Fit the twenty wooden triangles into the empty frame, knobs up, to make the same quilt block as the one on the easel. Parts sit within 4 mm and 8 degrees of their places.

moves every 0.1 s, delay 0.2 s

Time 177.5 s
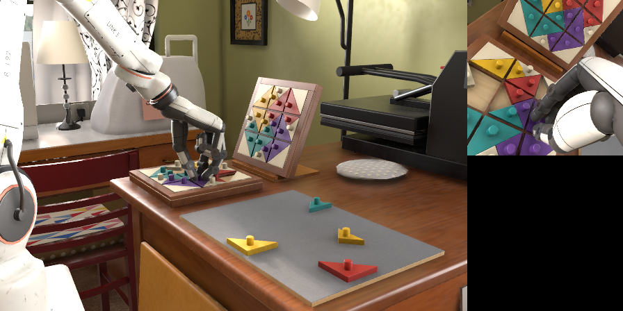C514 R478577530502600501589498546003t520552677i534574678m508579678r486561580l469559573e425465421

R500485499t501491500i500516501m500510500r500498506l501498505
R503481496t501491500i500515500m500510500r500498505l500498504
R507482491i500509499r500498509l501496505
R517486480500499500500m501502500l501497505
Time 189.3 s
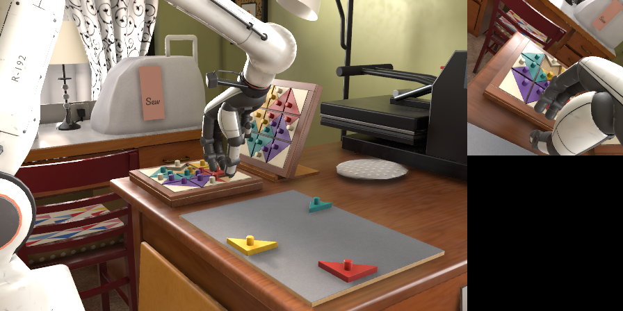C514 R497567503498600504452496588029t521541677i534591678m509592677r486557594l470555584e442467415

R531500445498505500500l500500501
R530500446498506500500
R531500446498506500500
R531500445498505500500
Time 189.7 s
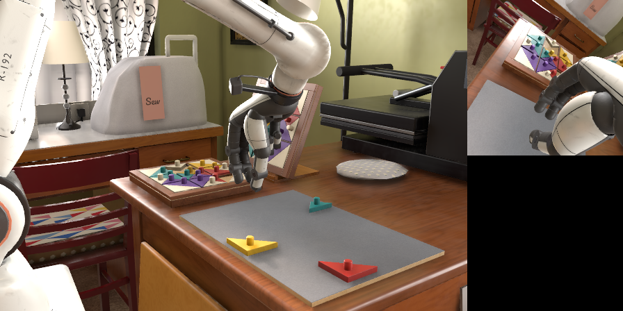C514 R511567480498600504460496592029t521541677i534591678m509592677r486557594l469555585e442466408

R531500444498505500500
R531500445498505500500
R531502445498505500500
R531504446498505500500
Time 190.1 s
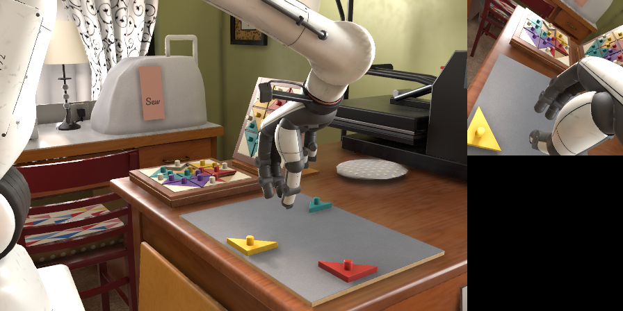C514 R524567456499600504468496595029t521541677i534591678m509592677r486557594l469555585e446466403

R530507447499505500500
R529508448499505500500
R524509457498504500500
R519509467498503499500
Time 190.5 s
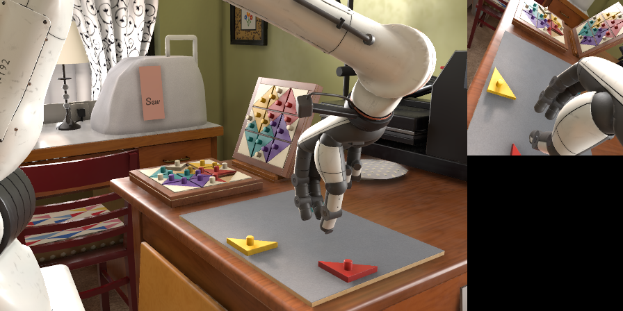C514 R537569433498600504475495597029t521541677i534591678m509592677r486557594l469555585e455469397

R511508480499502499500
R505505490
hold
R500500499
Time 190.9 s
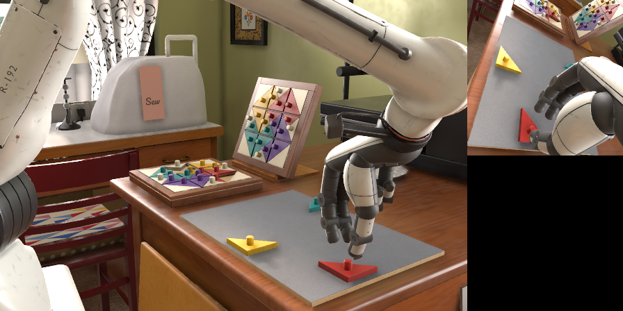C514 R543573423499600504478496598029t521541677i534591678m509592677r486557594l469555585e460472394

hold
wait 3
R499499500
R498499501
hold
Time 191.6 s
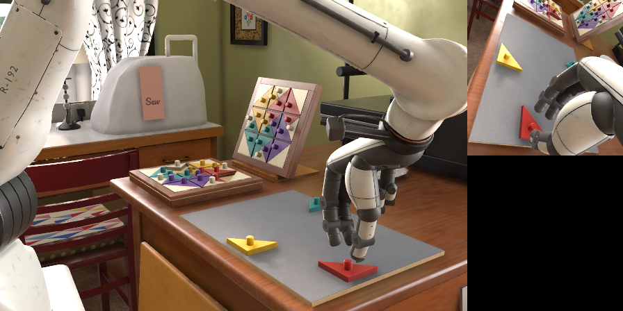C514 R543573423499600503478497598029t521541677i534591678m509592677r486557594l469555585e460472394

R499499500
hold
hold
R499504498t500505500i500496500m500496500
R499509497
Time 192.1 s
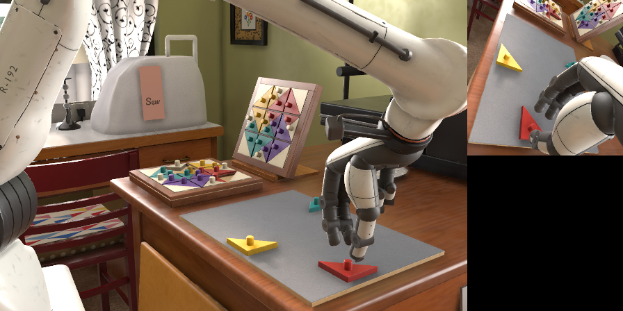C514 R543573423499600503478497598029t521541677i534591678m509592677r486557594l469555585e459472394

R499512498t500505500i500496500m500496500
R499512499t500504500i500496500m500496500
R499510499t500504500i500496500m500496500
R499506499t500504500i500495500m500496500
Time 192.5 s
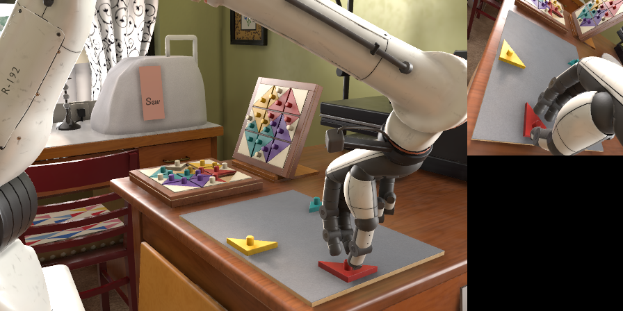C514 R543578422499600503478497598018t522547677i534586678m509586677r486557594l469555585e461473394

R500502499t500504500i500495500m500496500
Rt500504500i500495500m500496500
R499500500t500504500i499495500m500496500
Rt500502500i499495500m500496500
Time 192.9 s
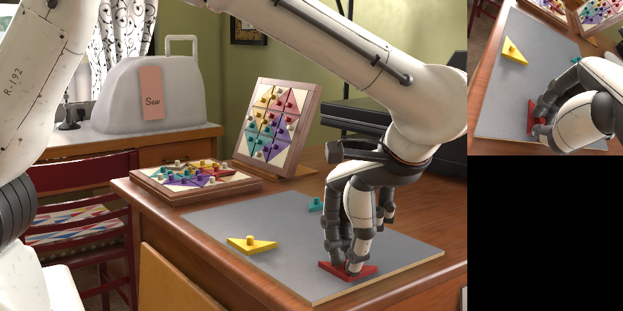C514 R543580422499600503478497598007t522552677i534580678m509581678r486557594l469555585e462473394

Rt500500499i500494500m500501500
Rt500504498i500498499m500499499r500500499l501500499
Rt501509497i499498498m500498498r500500497l501501497
Rt501512497i498497498m500495498r500500496l501501496
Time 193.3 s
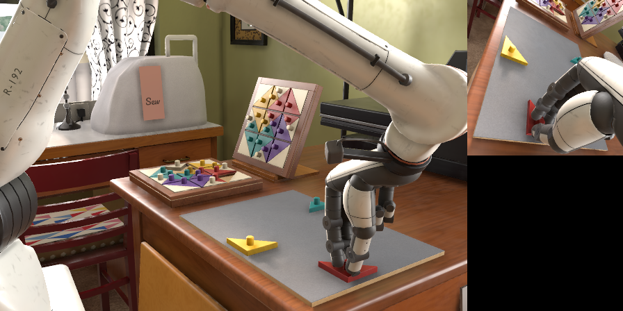C514 R543580422499600503478497598005t521551677i534576679m509580678r486557594l470555585e462473394

R499499500t501510498i499497499m500496499r500500496l501501496
R499491500r500500496l501501496
R499483501500501500500t501510497r500500496l501501497
R498477504500502500500t500507498i499496499r500501496l500501497
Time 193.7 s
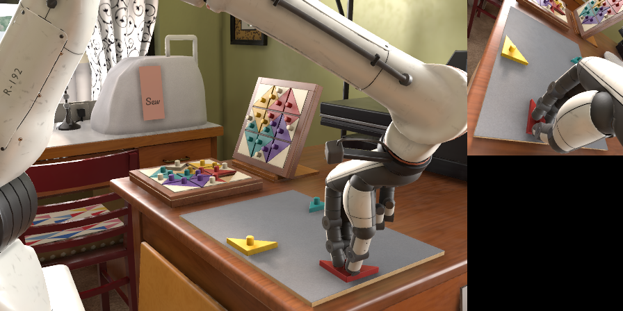C514 R543579422499600503478497598002t522555676i534577678m509579678r486558589l470557579e461473394

R495477509500504500500t500506499r500501496l500500497
R489479522499509500500r499501496l500501497
R483483536499514500500t500506498r499501496l500501497
R479488548500518499500t500507497
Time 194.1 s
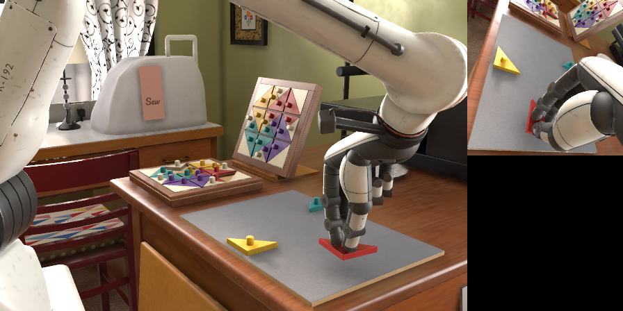C514 R541569427499600502486497599002t521555677i534577678m509579678r486558583l470558575e454469395

R476493554500520499500t501508497i499496498m500496498r500502498l500501498
R475497555500521499500t501509497i499495498m500495498r500502498
R474499557501522499500
R475499554501522499500
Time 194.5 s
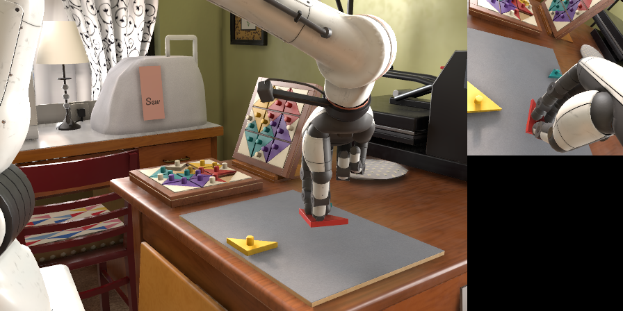C514 R531566449500600501515499599001t522555676i534576678m509579677r486560580l469559573e437464399

R476499552501521499500m500496498
R478499548502518499500
R482499541502516498500
R484499536501515499500
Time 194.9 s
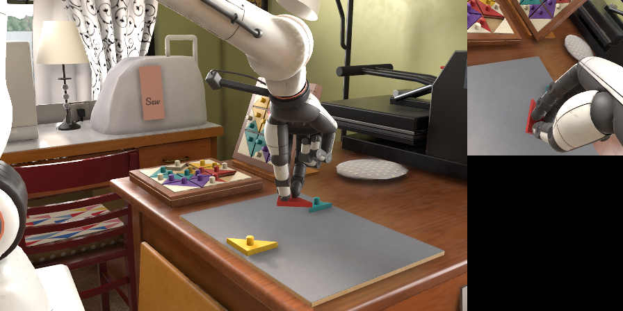C514 R522566472500600501544499590001t522555676i534576678m509579677r486560580l469560572e425462400

R485499533501513499500
R487500529501511499500
R488499527501510499500
R488499527501510499500
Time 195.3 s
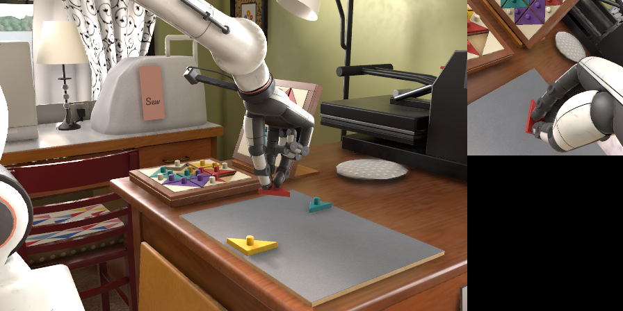C514 R515566486501600501562499579001t522555676i534576678m509579677r486560580l469560572e422462400

R488499527501511499500
R488499528501511500500
R488499527501511500500
R488499527500511500500
